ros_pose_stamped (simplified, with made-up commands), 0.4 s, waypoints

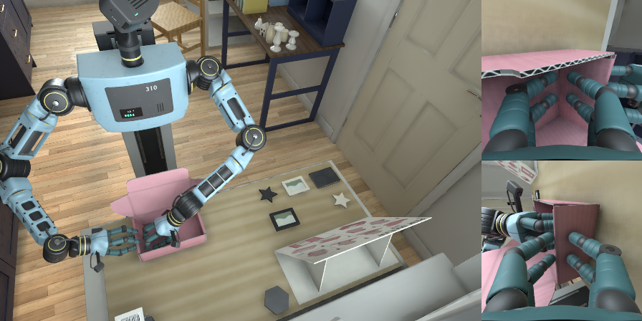R 427 -136 79, 0 92 -39, 0 -39 -92, 20, tips 19 -18 131, 19 18 131, -19 15 130, -19 -18 131. L 435 -84 43, 1 -67 -75, 1 -75 67, 13, tips 19 15 132, 19 -14 131, -19 -14 131, -19 14 131. Base. Camera 934 -27 1051, -57 29 -77, 36 93 8
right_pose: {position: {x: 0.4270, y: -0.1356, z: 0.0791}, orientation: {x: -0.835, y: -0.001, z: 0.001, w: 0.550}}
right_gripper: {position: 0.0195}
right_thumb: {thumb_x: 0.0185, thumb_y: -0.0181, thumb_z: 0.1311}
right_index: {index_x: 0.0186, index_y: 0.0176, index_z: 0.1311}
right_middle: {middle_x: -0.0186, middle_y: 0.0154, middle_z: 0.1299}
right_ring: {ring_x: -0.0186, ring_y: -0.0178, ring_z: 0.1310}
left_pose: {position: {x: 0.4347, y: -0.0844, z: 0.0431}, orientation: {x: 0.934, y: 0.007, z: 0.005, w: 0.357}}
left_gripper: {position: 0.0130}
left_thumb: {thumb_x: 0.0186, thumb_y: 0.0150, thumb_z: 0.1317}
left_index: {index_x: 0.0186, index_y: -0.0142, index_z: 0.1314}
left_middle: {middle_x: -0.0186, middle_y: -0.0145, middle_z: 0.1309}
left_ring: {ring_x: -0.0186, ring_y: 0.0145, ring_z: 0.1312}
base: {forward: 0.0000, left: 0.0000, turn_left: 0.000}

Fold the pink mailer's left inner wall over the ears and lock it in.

right_pose: {position: {x: 0.4252, y: -0.1230, z: 0.0812}, orientation: {x: -0.823, y: -0.008, z: 0.003, w: 0.568}}
right_gripper: {position: 0.0055}
right_thumb: {thumb_x: 0.0185, thumb_y: -0.0176, thumb_z: 0.1311}
right_index: {index_x: 0.0186, index_y: 0.0101, index_z: 0.1296}
right_middle: {middle_x: -0.0186, middle_y: 0.0145, middle_z: 0.1308}
left_pose: {position: {x: 0.4320, y: -0.0945, z: 0.0409}, orientation: {x: 0.934, y: 0.007, z: 0.003, w: 0.358}}
left_gripper: {position: 0.0226}
left_thumb: {thumb_x: 0.0186, thumb_y: 0.0250, thumb_z: 0.1343}
left_index: {index_x: 0.0186, index_y: -0.0141, index_z: 0.1314}
left_middle: {middle_x: -0.0186, middle_y: -0.0146, middle_z: 0.1309}
left_ring: {ring_x: -0.0186, ring_y: 0.0272, ring_z: 0.1341}
base: {forward: 0.0000, left: 0.0001, turn_left: 0.000}
